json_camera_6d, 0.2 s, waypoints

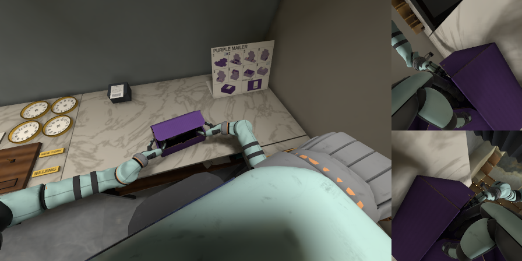R 26 -29 676, -63 -50 59, -74 63 -25, 19, tips 14 23 104, 20 55 105, 3 55 105. L -184 48 627, -11 -69 71, -99 -1 -16, 19, tips 13 -22 104, 17 -55 105, 3 -54 105. Base. Head -26 57. Camera 664, 2 -52 -86
{"right": {"position": [0.026, -0.029, 0.676], "rotation": [0.248, 0.594, 0.765, -0.738, 0.628, -0.248], "gripper": 0.019, "thumb": [0.014, 0.023, 0.104], "index": [0.020, 0.055, 0.105], "middle": [0.003, 0.055, 0.105]}, "left": {"position": [-0.184, 0.048, 0.627], "rotation": [-0.113, 0.721, 0.684, -0.988, -0.006, -0.157], "gripper": 0.019, "thumb": [0.013, -0.022, 0.104], "index": [0.017, -0.055, 0.105], "middle": [0.003, -0.054, 0.105]}, "base": [0.000, 0.000, 0.000], "head": [-0.458, 0.995]}

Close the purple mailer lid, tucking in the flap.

{"right": {"position": [0.027, -0.028, 0.676], "rotation": [0.248, 0.594, 0.765, -0.738, 0.628, -0.248], "gripper": 0.022, "thumb": [0.013, 0.022, 0.104], "index": [0.018, 0.057, 0.106], "middle": [0.003, 0.056, 0.105]}, "left": {"position": [-0.184, 0.049, 0.626], "rotation": [-0.114, 0.721, 0.684, -0.988, -0.010, -0.155], "gripper": 0.022, "thumb": [0.013, -0.022, 0.104], "index": [0.017, -0.057, 0.106], "middle": [0.003, -0.056, 0.105]}, "base": [0.000, 0.000, 0.000], "head": [-0.457, 0.994]}
